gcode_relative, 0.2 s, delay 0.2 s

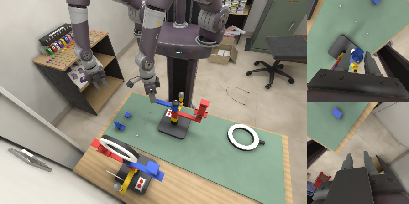R 419 -305 197, -1 0 -100, 77 -64 -1, 33. L 393 6 196, 1 4 -100, -85 -52 -3, 39. Base. Camera 806 265 765, -53 -33 -78, -41 90 -11

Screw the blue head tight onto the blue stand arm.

T2 G91 G1 X0.0 Y0.0 Z0.0 A0.1 B0.8 C-18.7 S0.0
